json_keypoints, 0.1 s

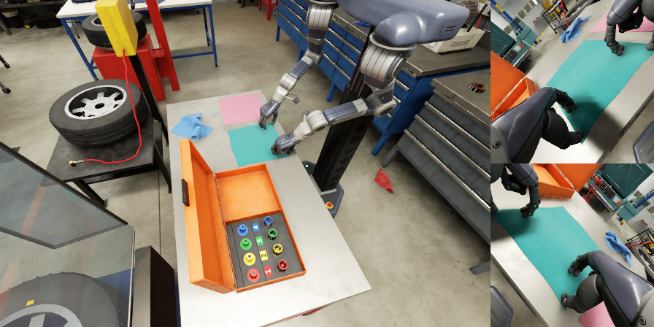R 317 -102 16, 0 1 -100, 95 31 0, 42, tips 15 19 124, 23 75 125, 7 76 125, -10 40 66, -21 39 60. L 316 109 19, 0 0 -100, -95 31 0, 42, tips 15 -18 125, 24 -75 126, 7 -76 125, -10 -40 66, -22 -39 60. Base. Camera 670 765 817, -16 -62 -77, -97 26 -1
{"right": {"points": [316.5, -102.4, 136.0, 287.1, -111.3, 15.9, 346.0, -92.1, 16.1], "thumb": [14.9, 18.6, 124.1], "index": [23.3, 75.1, 125.5], "middle": [6.7, 75.9, 125.3], "ring": [-9.8, 40.1, 66.2], "little": [-21.5, 39.0, 59.8]}, "left": {"points": [316.2, 108.7, 139.0, 286.7, 118.7, 19.0, 346.1, 99.6, 19.0], "thumb": [14.5, -18.0, 124.5], "index": [23.6, -75.2, 125.6], "middle": [6.7, -75.6, 125.4], "ring": [-10.0, -39.9, 66.1], "little": [-21.5, -38.8, 59.8]}, "base": [0.0, 0.0, 0.000]}

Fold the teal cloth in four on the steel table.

{"right": {"points": [316.5, -103.1, 133.8, 287.5, -111.9, 13.8, 345.7, -92.9, 13.9], "thumb": [14.8, 18.8, 124.1], "index": [23.4, 75.0, 125.5], "middle": [6.6, 76.0, 125.3], "ring": [-9.9, 40.0, 65.9], "little": [-20.9, 38.9, 59.2]}, "left": {"points": [316.3, 109.1, 137.9, 286.7, 119.2, 17.9, 346.3, 100.0, 17.9], "thumb": [14.7, -17.8, 124.5], "index": [23.6, -75.3, 125.6], "middle": [6.6, -75.7, 125.4], "ring": [-10.0, -39.9, 65.5], "little": [-21.3, -38.8, 59.8]}}
